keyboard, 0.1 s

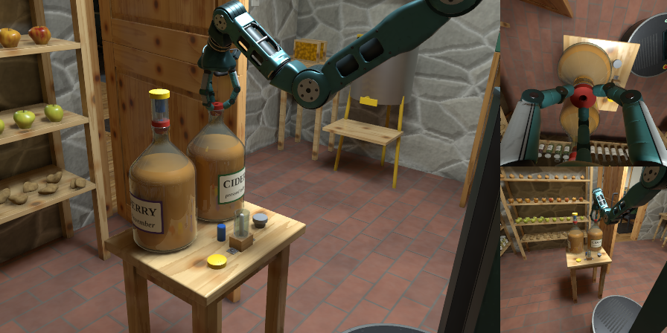R -81 332 1224, -1 100 2, 47 2 -88, 33, tips 0 -26 151, 21 12 151, -22 12 151. Base. Camera 656, 1 39 92, 100 -3 0

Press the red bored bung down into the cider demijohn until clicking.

> r2 x15
